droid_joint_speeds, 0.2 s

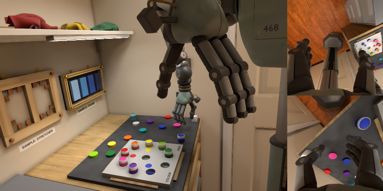R joints 4 111 -106 133 11 -20 83, 17 -467 957, -1 1 -100, 100 -4 -1, 58, tips 0 -39 145, 23 37 146, 0 37 146, -23 37 146. L joints 125 6 -110 96 -70 33 -90, 485 -24 1264, 0 0 -100, 0 -100 0, 126, tips 0 76 145, 23 -74 147, 0 -74 147, -23 -74 147. Torso joints 920. Base. Camera 724 174 1357, -56 -79 -27, -80 60 -9

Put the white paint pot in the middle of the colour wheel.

[-0.16, -0.15, -0.67, -0.39, 0.81, 0.38, -0.06, 0.53, 0.000, 0.000, 0.000, 0.000, 0.000, 0.000, 0.000, 0.000, 0.000, 0.000, 0.000, 0.000, 0.00, 0.00, 0.00, 0.00, 0.00, 0.00, 0.00, 0.00, 0.000, 0.000, 0.000, 0.000, 0.000, 0.000, 0.000, 0.000, 0.000, 0.000, 0.000, 0.000, 0.000, 0.000, 0.000, 0.00]
